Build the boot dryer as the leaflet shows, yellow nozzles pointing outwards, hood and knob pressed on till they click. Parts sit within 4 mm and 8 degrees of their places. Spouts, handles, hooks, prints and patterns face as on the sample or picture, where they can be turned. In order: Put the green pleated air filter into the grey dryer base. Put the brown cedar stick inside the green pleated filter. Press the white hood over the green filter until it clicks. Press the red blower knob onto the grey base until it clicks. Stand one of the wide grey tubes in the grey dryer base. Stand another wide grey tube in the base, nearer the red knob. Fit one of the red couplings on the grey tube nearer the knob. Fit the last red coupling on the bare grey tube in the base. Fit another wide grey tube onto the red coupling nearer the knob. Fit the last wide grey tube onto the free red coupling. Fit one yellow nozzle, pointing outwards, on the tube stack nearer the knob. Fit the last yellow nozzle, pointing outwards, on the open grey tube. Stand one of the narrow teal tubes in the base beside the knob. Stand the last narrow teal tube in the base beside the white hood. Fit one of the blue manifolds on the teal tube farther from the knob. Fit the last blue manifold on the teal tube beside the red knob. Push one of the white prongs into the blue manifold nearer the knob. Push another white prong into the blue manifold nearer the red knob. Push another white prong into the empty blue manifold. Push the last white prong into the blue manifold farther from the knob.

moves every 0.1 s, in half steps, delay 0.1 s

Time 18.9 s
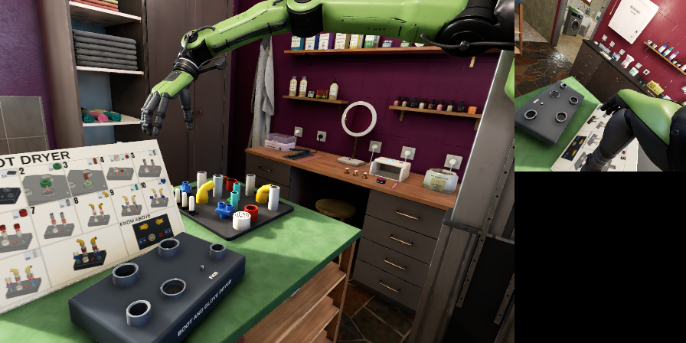C517 R457526428500600500447500416096t515488623i521606624m504606625r487607622e534453442

R500500496 B464503448
B469502455
B474502463
B480501471
R496500494 B486501479
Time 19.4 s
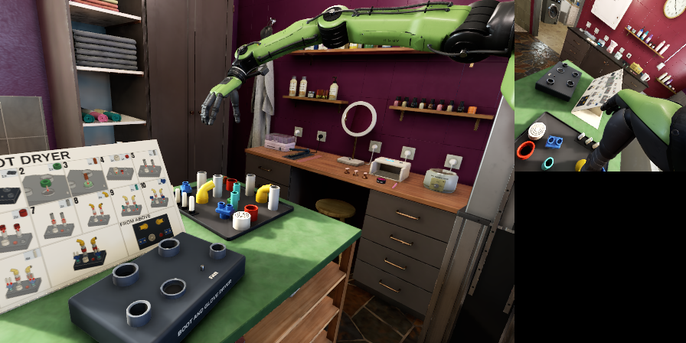C517 R482526477500600500431500427096t515488623i521606624m504606625r487607622e560453476

R496500494 B492501487
R496500494
R496500494
hold
hold
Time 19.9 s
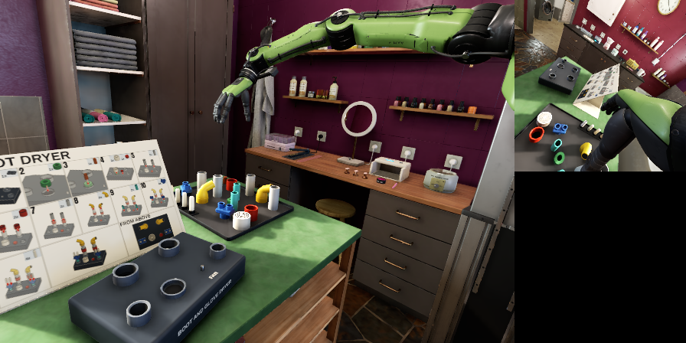C517 R488526485500600500429500430096t515488623i521606624m504606625r487607622e566453482

hold
hold
hold
hold
hold
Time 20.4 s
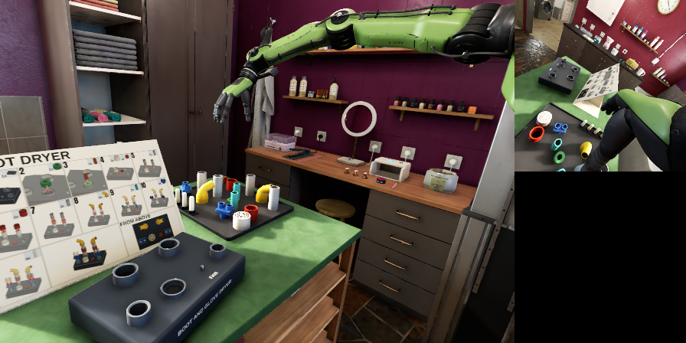C517 R488526486500600500428500430096t515488623i521606624m504606625r487607622e566453483

R500500500 B500500500
R502508501e500508500
R501518498e500520500
R500530500e500532500
R498540499e500540500
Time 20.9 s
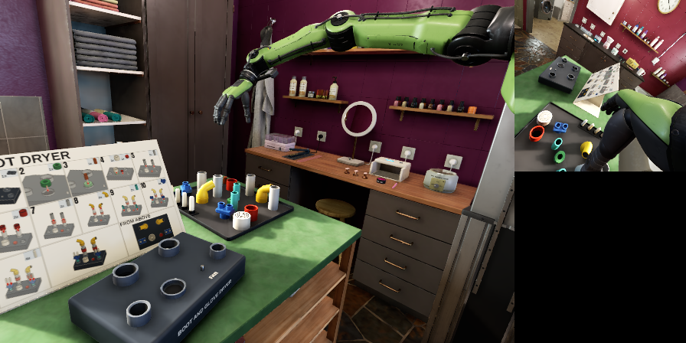C517 R488528486500600500428500430096t515488623i521606624m504606625r487607622e566454483

R500550500e502546501
R500556500e501548503
R500554500e502548501
R500548500e500546500
R498546499e500546500
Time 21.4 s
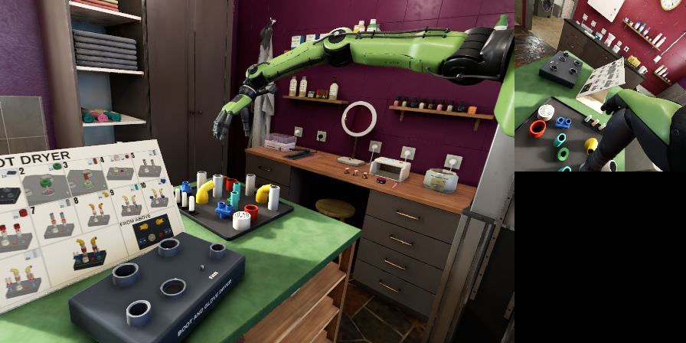C517 R488541486500600501428500431096t515488623i521606624m504606625r487607622e567466483

R498544499e500544500
R498544499e500544500
R500546500e500546500
R500548500e500546500
R500548500e500546500
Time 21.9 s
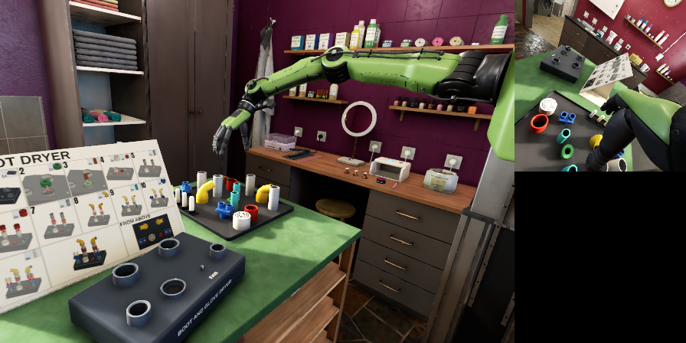C517 R488553486500600500428500430096t515488623i521606624m504606625r487607622e567479483

R500546500e500546500
R500544500e500544500
R497546501e500546500
R498548499e500546500
R500548500e500546500
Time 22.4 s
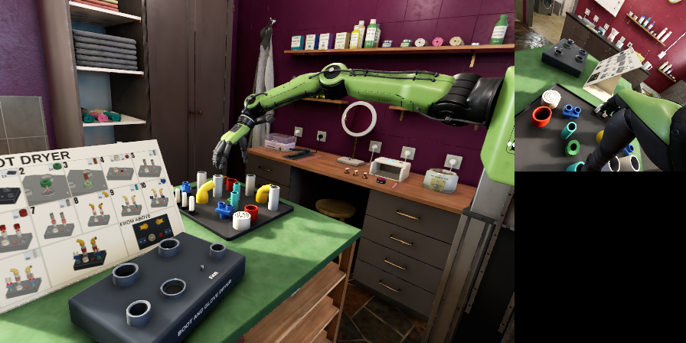C517 R488565486500600500428500430096t515488623i521606624m504606625r487607622e567491483

R500542500e500544500
R499532502e499542497
R498520499e499530497
R500510500
R501502498
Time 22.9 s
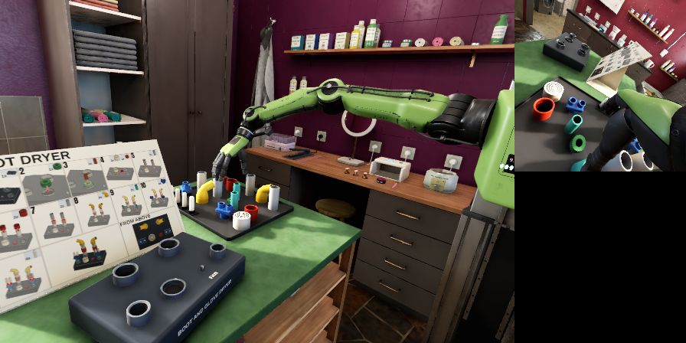C517 R488575486500600500428500430096t515488623i521606624m504606625r487607622e566502483

hold
hold
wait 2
Ri498500500m500487500r500495501
Ri496500500m500461491r500472499
Ri495500500m501444468r501440477
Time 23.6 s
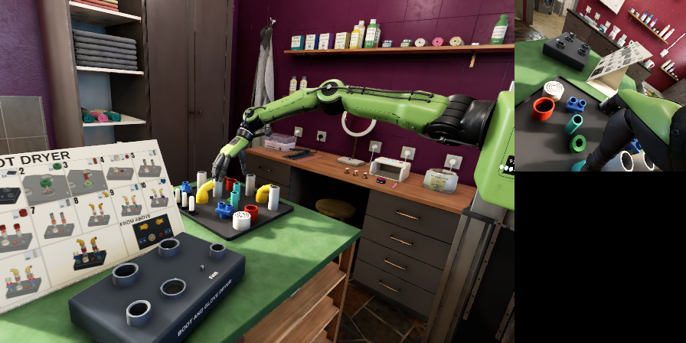C517 R488576486500600500428500430096t515488623i521606624m504604625r487606622e566502483

Rm502453454r502441452
Ri498500500m502477460r505467451
Rm501494479r502492468
Rm501499493r500500488
Rr500500495
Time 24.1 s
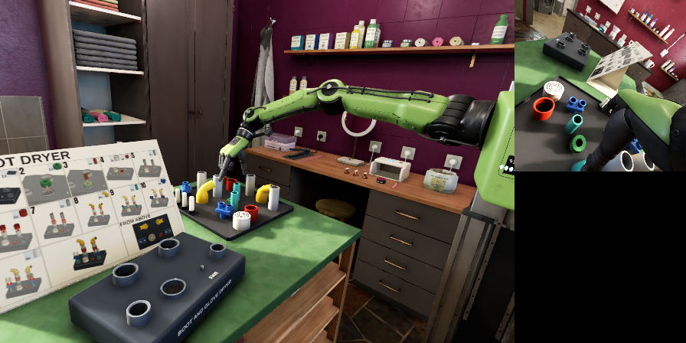C517 R488576486500600500428500430072t515488623i516605624m506544576r490541572e566502483

Rt500506501i500494501m500500499
Rt500512501i500489501
Rt500513501i500488501
Rt500513500i500487500
Rt500512500i500486500
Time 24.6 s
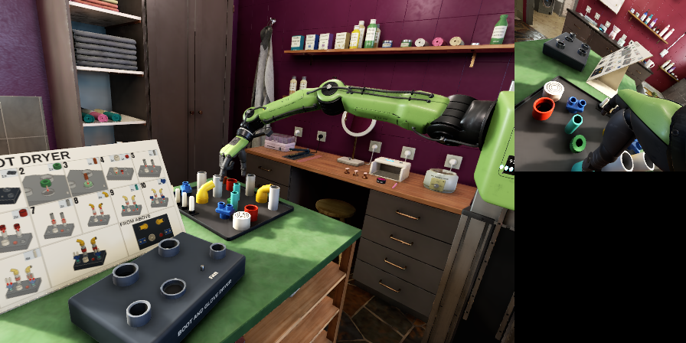C517 R488576486500600500428500430056t515499624i516595625m506544574r490541567e566502483

Ri500493500
Rt500509500i500492500m500500499r500500499
Rt500501500i500498500m500499500
Rt500504500i500495500m500499500
Rt501516498i501484498m500500498r500500498
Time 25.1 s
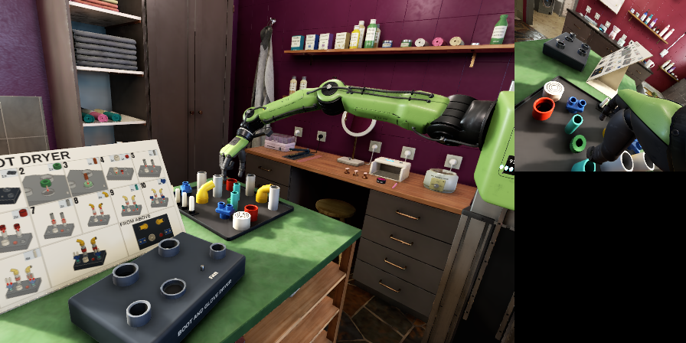C517 R488576486500600500428500430035t515512624i516580625m506544574r490541566e566502483

Rt499500500i500499500m500501500r500499500
Rt500498500i499504500r500500501
hold
hold
hold
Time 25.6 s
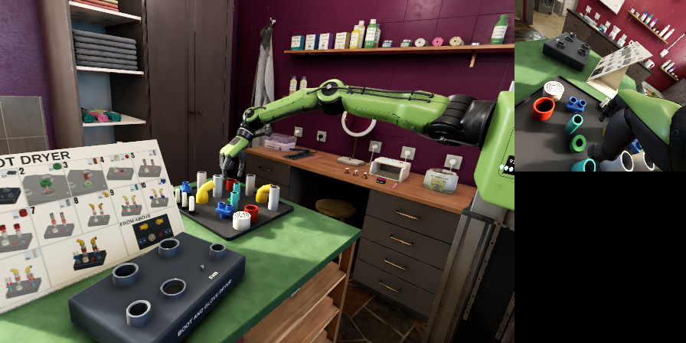C517 R488576486500600500428500430032t515514624i515579625m506544574r490540566e566502483

hold
R501516498500504500500
R502534496500512500500
R502546496500518500500
R502550496500524500500
R501550498500528500500
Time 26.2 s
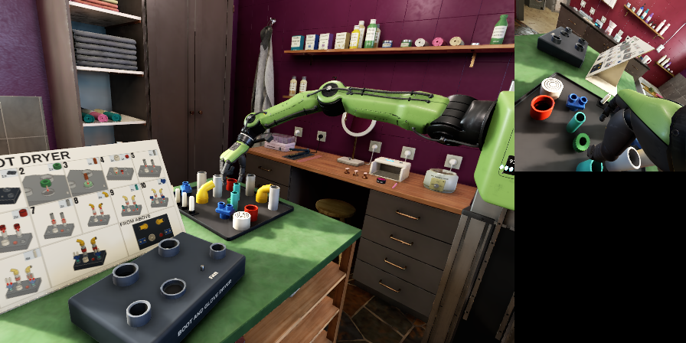C517 R488582485500600500423500436033t515514624i515580625m506544574r490541566e567504484

R501546498500528500500
R500538500499526502500
R500532500499524502500
R500526500500522500500
R498522499500520500500
